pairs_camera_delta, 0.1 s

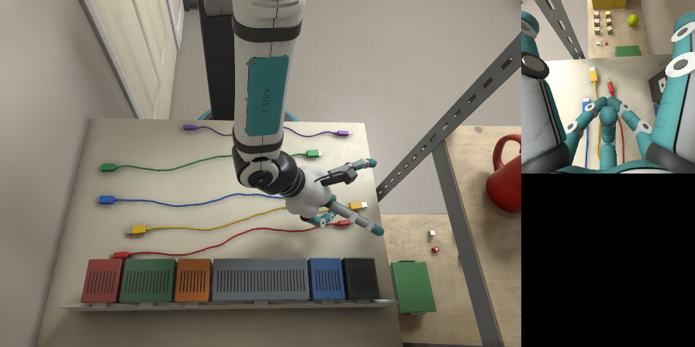R 156 72 720, 65 36 66, -64 73 23, 81, tips 0 -119 127, 112 -37 129, 3 4 141, 13 -17 93, -7 -2 143. Base. Camera 756, 6 -43 -90

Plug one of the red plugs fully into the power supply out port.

position x=-4 y=+14 z=+6 rotation rx=+0.7 ry=-3.0 rz=-6.3 grip=-2 thumb thumb_x=+0 thumb_y=+0 thumb_z=+0 index index_x=+0 index_y=+1 index_z=+1 middle middle_x=-4 middle_y=-5 middle_z=-4 ring ring_x=+0 ring_y=+0 ring_z=+0 little little_x=+6 little_y=+4 little_z=-4 | base forward=+0 left=+0 turn_left=+0.0
